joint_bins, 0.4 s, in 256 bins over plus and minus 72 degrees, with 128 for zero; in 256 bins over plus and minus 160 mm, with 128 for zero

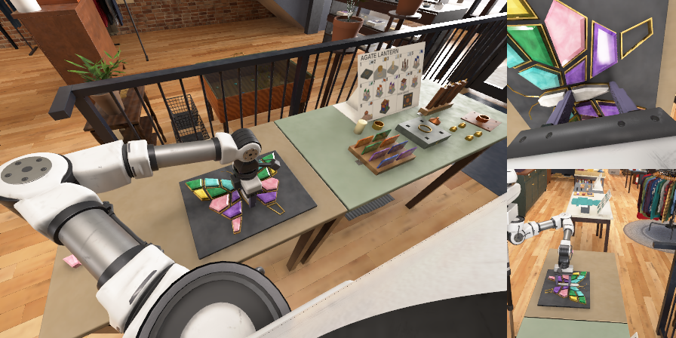R joints -40 99 97 131 87 79 -2, 567 -151 31, 0 0 -100, -100 -3 0, 65. Torso joints 627. Base. Camera 241 -31 574, 59 -26 -76, -40 -92 0

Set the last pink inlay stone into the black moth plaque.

122 131 122 130 122 131 135 151 128 128 128 128
